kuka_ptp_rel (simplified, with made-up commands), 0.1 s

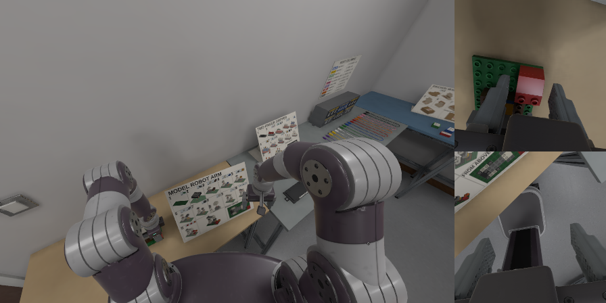R joints -13 -1 27 122 0 32 13, 326 -128 268, 0 0 -100, 0 -100 0, 94. L joints 30 26 58 94 -62 6 -28, 291 344 49, -5 8 -100, -87 -49 1, 50. Torso joints 842. Base. Camera 24 0 872, 72 -1 -69, -1 -100 0

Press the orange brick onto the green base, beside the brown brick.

L: PTP_REL {A1 0.42, A2 1.86, A3 -9.47, A4 7.55, A5 3.45, A6 -0.60, A7 -2.31}
